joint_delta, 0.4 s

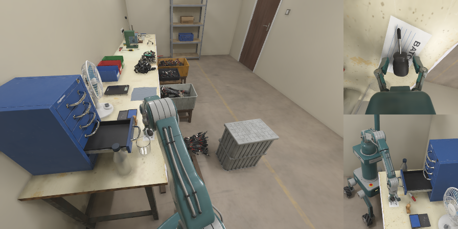R joints 13 54 75 1 50 -9, 625 -138 16, 1 1 -100, -9 -100 -1, 51. Camera 12 105 713, 63 -44 -64, -57 -82 0

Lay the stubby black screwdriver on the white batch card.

R500481502500517501500
